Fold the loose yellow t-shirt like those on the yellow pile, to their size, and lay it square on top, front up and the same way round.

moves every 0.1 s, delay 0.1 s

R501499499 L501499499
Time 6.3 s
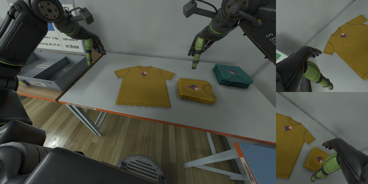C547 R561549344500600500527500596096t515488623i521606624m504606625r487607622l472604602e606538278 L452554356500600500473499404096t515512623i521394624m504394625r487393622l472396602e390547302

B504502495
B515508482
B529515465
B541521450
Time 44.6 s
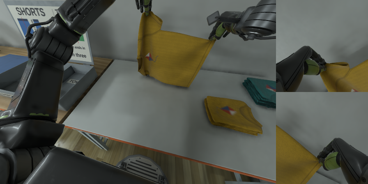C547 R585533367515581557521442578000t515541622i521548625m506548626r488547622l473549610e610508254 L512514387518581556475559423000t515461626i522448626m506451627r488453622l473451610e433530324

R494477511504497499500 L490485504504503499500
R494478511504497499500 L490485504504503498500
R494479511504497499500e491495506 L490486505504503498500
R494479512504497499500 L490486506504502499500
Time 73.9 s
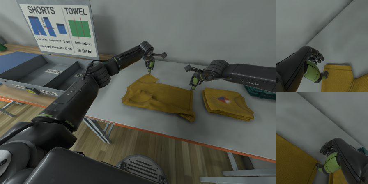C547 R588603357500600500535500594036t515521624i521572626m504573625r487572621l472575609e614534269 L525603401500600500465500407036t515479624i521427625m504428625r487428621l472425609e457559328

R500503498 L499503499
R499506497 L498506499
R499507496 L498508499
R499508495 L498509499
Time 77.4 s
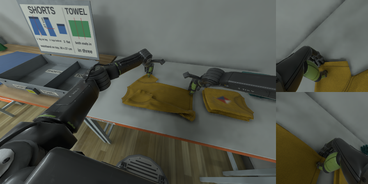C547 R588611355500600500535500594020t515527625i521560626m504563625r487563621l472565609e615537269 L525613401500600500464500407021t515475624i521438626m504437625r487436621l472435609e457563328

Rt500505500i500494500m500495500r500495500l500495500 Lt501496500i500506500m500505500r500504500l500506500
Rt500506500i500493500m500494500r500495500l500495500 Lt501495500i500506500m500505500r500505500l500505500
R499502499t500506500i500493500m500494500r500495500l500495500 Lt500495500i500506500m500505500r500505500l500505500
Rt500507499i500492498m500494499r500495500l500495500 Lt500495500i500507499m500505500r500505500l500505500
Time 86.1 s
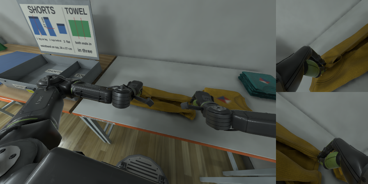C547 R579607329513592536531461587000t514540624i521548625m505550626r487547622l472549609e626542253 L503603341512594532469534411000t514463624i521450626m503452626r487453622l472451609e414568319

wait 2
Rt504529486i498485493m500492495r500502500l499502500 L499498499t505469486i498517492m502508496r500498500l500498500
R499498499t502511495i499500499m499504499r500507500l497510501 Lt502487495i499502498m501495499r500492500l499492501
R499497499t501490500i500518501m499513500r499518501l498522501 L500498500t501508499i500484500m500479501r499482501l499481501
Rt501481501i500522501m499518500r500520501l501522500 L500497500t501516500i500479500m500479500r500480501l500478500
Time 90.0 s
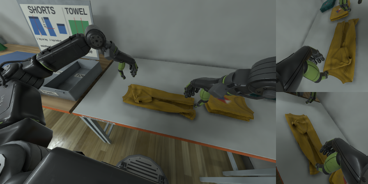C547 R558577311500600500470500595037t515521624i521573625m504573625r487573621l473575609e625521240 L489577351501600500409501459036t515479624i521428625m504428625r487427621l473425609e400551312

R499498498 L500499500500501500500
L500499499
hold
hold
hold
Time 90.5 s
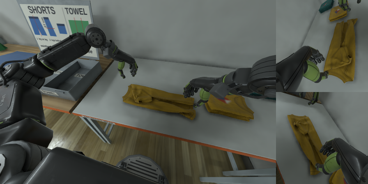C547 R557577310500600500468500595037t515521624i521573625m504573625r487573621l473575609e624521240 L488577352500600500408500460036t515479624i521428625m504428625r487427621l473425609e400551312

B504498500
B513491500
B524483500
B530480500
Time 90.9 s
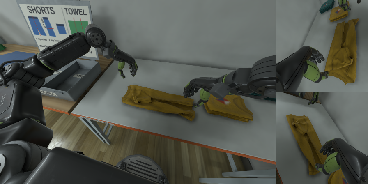C546 R557576311501600501468499595037t515521624i521573625m504573625r487573621l473575609e625521240 L489576352501600500408501460036t515479624i521428625m504428625r487427621l473425609e401551313

B526483500
B515491500
hold
hold
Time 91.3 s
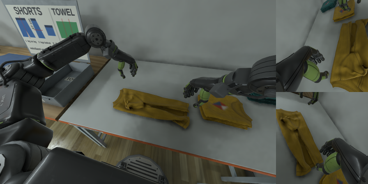C547 R556578309499600500468500595037t515521624i521573625m504573625r487573621l473575609e622521238 L488577351500600499408499460036t515479624i521428625m504428625r487427621l473425609e398551310

hold
hold
hold
hold
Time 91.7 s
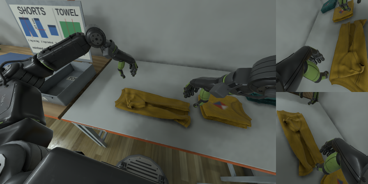C547 R557577310500600500468500595037t515521624i521573625m504573625r487573621l473575609e625521240 L488577352501600500408500460036t515479624i521428625m504428625r487427621l473425609e401551313

hold
hold
hold
R492499500500499500500t500497500i500503500m500503500r500503500l500503500 L499499500500502500500t500503500i500497500m500497500r500497500l500497500
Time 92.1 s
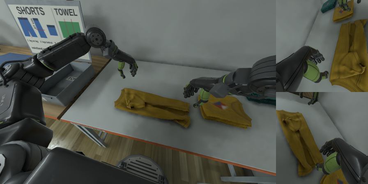C547 R557577310500600500468500595037t515521624i521573625m504573625r487573621l473575609e625521240 L488577352500600500408500460036t515479624i521428625m504428625r487427621l473425609e400551313

R483500502500497500500 L498500502500505500500
R474500504500495500500 L496500503500507500500
R467500505500494500500 L494500503500508500500
R462501505500494500500e478485530 L494501504500510500500
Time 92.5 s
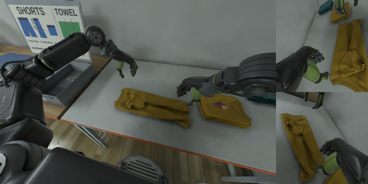C547 R548577312500600500463500593042t515518624i521576625m504575625r487576621l472577609e621519245 L487577353500600500405500467041t515481624i521425625m504425625r487424621l473422609e400552313

R460502505500493500500e475486531 L494502504500510500500
R460502505500493500500e474489531 L494502503501510500500
R460503506501493501500e474493530 L494503503501510500500
R461504506501493500500e473495529 L495504503500510500500
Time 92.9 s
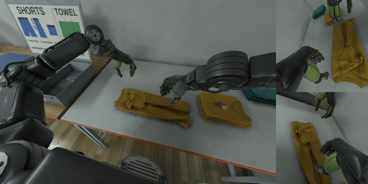C547 R531578314500600500454501589042t515518624i521576625m504576625r487576621l472577609e611513259 L484578355500600500402500482041t515481624i521425625m504425625r487424621l473422609e401553313

R462504506500493500500e472497528 L496505503500510500500
R462504506500493501500e472498526 L496505503500509500500
R462505506500493501500 L496505502500509500500
R463506506501493500500 L496506502500509500500
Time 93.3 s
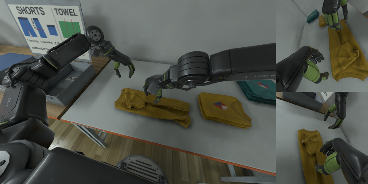C547 R514580318500600499445500583042t515518624i521576625m504576625r487576621l472577609e599511271 L482581356500600500400500496042t515481624i521425625m504425625r487424621l473422609e402555313

R464506506501492500500 L497506502500508500500
R465506506500492501500 L497507501500508500500
R465507507500493501500e470506519 L497508501501508500500
R465510507501493500500 L498510501501508500500
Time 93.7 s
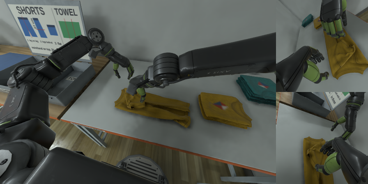C547 R498584321500600499435501576042t515518624i521576625m504576625r487576621l472577609e586513281 L481585358501600500400501509042t515481624i521425625m504425625r487424621l473422609e404556314

R465514506501493500500 L497512501500507501500
R466517506500493501500 L497515501500507501500
R467518507500493501500 L498517501500507500500
R469519506501494501500e474527517 L499517501500506500500
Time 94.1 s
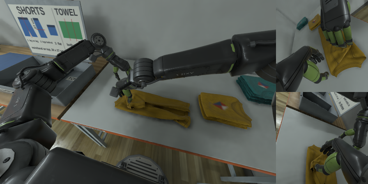C547 R483590324500600499428501569042t515518624i521576625m504576625r487576621l472577609e573518289 L479591358500600500402500520042t515481624i521425625m504425625r487424621l473422609e405559315

R471518505501494500500e479536517 L499515500500505500500
R477514504501495500500e484536514 L499513499500504500500
R484510503501497501500e490528509 L500509499500503500500
R493505501e496514504 L501504499501502500500
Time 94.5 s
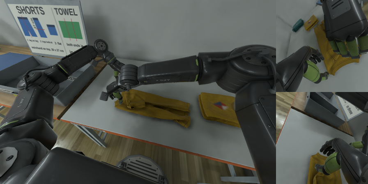C547 R472598327501600500422500563042t515518624i521576625m504576625r487576621l472577609e564531295 L479598359500600499404501527042t515481624i521425625m504425625r487424621l473422609e406562315

R499501499500499500500e499504501 L501500499
Re498503501
hold
hold
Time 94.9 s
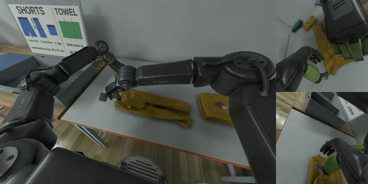C547 R470599327500600500422500562042t515518624i521576625m504576625r487576621l472577609e562535297 L479599359500600500404500529042t515481624i521425625m504425625r487424621l473422609e406562315

hold
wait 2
R502498499
hold
hold
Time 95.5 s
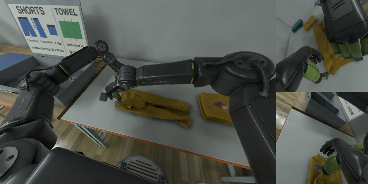C547 R471599328500600500422500562042t515518624i521576625m504576625r487576621l472577609e563535297 L479599359500600500404500529042t515481624i521425625m504425625r487424621l473422609e406562315

hold
R499501500 L500501499
R498504501500499500500e497512503 L499505499
R497508503500498500500e497519504 L497508499
R497510503500498501500e499518503 L496511500
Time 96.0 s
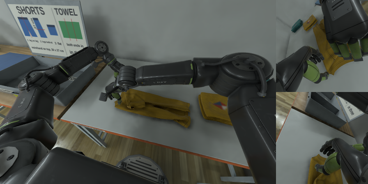C547 R470600328500600500421500562042t515518624i521576625m504576625r487576621l472577609e562537297 L478600359500600500404500529042t515481624i521425625m504425625r487424621l473422609e406563315

R498511503501498500500e498520503 L497513500
R498512502e497524503 L498513500
R499513500e498521502 L499513499
R500512499e500519501 L499512499
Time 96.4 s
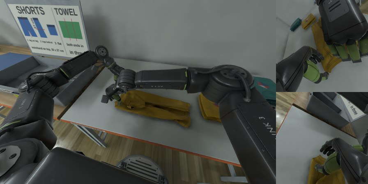C547 R469605330500600500420500560042t515518624i521576625m504576625r487576621l472577609e562546298 L477606359500600500404500529042t515481624i521425625m504425625r487424621l473422609e405565314

R500509499e499517501 L500510499
R500506499500500501500e499512500 L501507499
R500503499e499507500
hold
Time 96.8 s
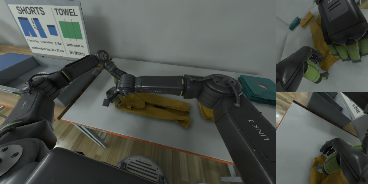C547 R468610330500600500420500560043t515518624i521576625m504576625r487576621l472577609e562553299 L476611359500600500404500529042t515481624i521425625m504425625r487424621l473422609e405567314

hold
R501499499
hold
R501500499 L500500499
R501501499e499508500 L500501499
Re499509500 L501501499
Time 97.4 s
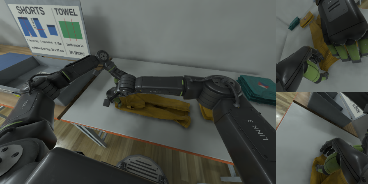C547 R468610330500600500420500560043t515518624i521576625m504576625r487576621l472577609e562554299 L476611359500600500404500529042t515481624i521425625m504425625r487424621l473422609e405567314

hold
R500500499500500500500
hold
Rt500501500
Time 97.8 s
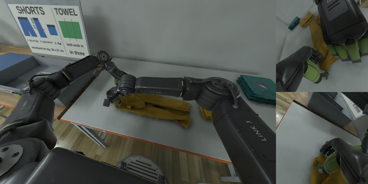C547 R468610330500600500420500560043t515518624i521576625m504576625r487576621l472577609e562555299 L476611359500600500404500529041t515481624i521425625m504425625r487424621l473422609e405567314

L500500499
L500501499
hold
hold
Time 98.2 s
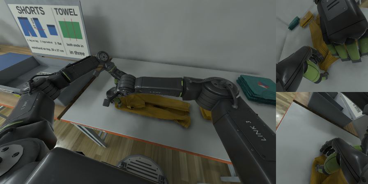C547 R469610330500600500420500560043t515518624i521576625m504576625r487576621l472577609e562555299 L476612359500600500404500529042t515481624i521425625m504425625r487424621l473422609e405567314

R501500499
hold
hold
L501500499m500500501
L501501499
L501501499
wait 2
R500501499t500505500i500496500m500495500r500495500l500494500 Lt500496500i500505500m500505500r500505500l500505500
R500502499 L500501499
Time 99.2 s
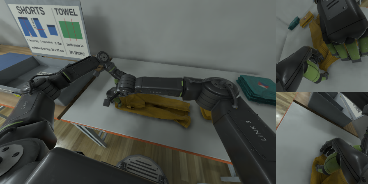C547 R469610330500600500420500560042t515518624i521576625m504575625r487576621l472577609e562556299 L476612359501600500404501529041t515482624i521425625m504425626r487424621l473422609e405567314

Rm500495500r500495500l500494500 Lt500496500i500505500m500506500l500505500
R501502499t500505500i500496500m500495500r500495500l500495500 Lt500496500i500505500m500505500r500504500l500505500
Rm500495500r500495500l500495500 Li500505500m500505500r500504500l500505500
Rt500505500i500496500m500495500r500495500l500495500 Lt500497500i500505500m500505500r500504500l500505500
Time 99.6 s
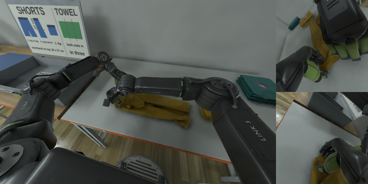C547 R468610330500600500420500560033t515521625i521571625m504569625r487569621l472570609e562556299 L476612360501600500404501529030t515477624i521431625m504431625r487430621l472429609e405567314

Rt500505500i500497501m500495500r500495500l500495500 Lt500497500i500505500m500505500r500504500l500505500
Rt500506500i500497501m500495500r500495500l500495500 Lt500496500i500505500m500505500r500504500l500505500
Rt501506500i500496500m500495500r500495500l500495500 Li500505500m500505500r500504500l500505500
Rt501507500i500493500m500495500r500495500l500495500 Lt500496500i500506500m500505500r500504500l500505500
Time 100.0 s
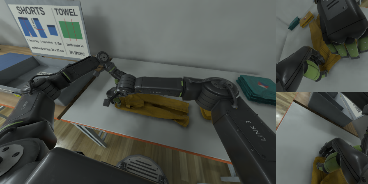C547 R468610330500600500420500560025t514525625i521567626m504563625r487563621l472563609e562556299 L476612360501600500404501529021t515473624i521437626m504437625r487436621l472435609e405567314

Rt501507500m500495500r500495500l500495500 Lt500496500i500506500m500505500r500504500l500505500
Rt500507500i500494500m500495500r500495500l500495500 Lt500496500i500506500m500505500r500504500l500505500
Rt500507500i500493500m500495500r500495500l500495500 Lt499496500i500506500m500505500r500505500l500505500
Rt500507500i500494500m500495500r500495500l501495500 Lt499496500i500506500m500505500r500505500l500505500
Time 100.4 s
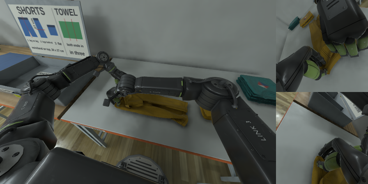C547 R468610330500600500420500560013t514531625i521560626m504557626r487557622l472557609e562556299 L476612360501600500404501529011t516469624i521443626m504443625r487440621l472442609e405567314

Rt501508499i500494499m500494499r500495500l501495500 Lt500496500i500507499m500505500r500505500l500505500
Rt501508499i500493499m500494499r500494500l500495500 Lt500495500i500507499m500505500r500505500l500505500
Rt501509499i500494499m500494499r500494500l500495500 Lt500495500i500506498m500505500r500505500l500505500
Rt501503499m500495500 Lt500495500m500505500r500505500l501504500
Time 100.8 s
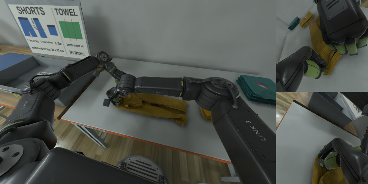C547 R468610331500600500420500560002t514535625i521553626m504552625r487551622l472551609e562556299 L476612360501600500404501529001t515465625i521449626m504449625r487446621l472448609e405567314

Rt501505499i500495499m500497500 Lt500494500r500505500
Rt502518494i499492497m501495497 Lt501493500r500504500
Rt504531488i499486494m501493495 Lt501492499
R501503499t506539481i498481491m501490494 Lt502489497m500504499
